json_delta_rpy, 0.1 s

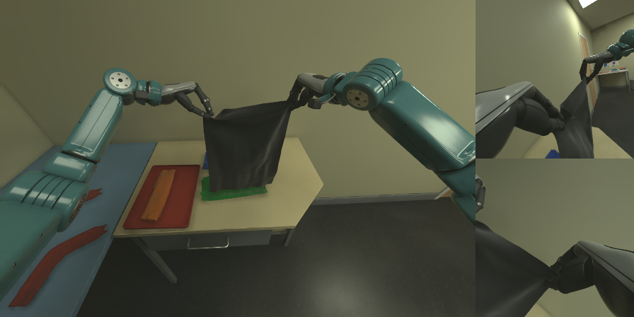R 627 -163 1223, 45 24 -86, 85 18 49, 0, tips 16 41 125, 23 51 126, 4 48 126. L 610 88 1204, -8 -66 -74, -71 56 -42, 0, tips 14 -39 125, 19 -51 126, 4 -49 126. Base. Head 0 41. Camera 129 0 1447, 75 0 -66, 0 -100 0

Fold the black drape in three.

{"right": {"position": {"x": 2.0, "y": -0.5, "z": -0.3}}, "left": {"position": {"x": 1.8, "y": 0.0, "z": -1.2}}}
